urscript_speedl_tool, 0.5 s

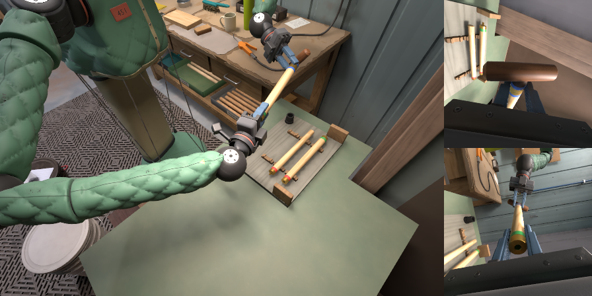R 82 461 475, 51 0 86, -5 -100 3, 25. L 201 459 688, 44 30 -85, 30 -94 -18, 27. Camera 752, -7 80 60, 100 9 0

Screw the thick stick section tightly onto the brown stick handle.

speedl(in_tool([0.000, 0.001, 0.000, 0.00, 0.00, 0.00]), a=5) # right
rq_move(254) # right
speedl(in_tool([0.001, 0.000, 0.000, 0.02, -0.01, 0.00]), a=5) # left
rq_move(157) # left
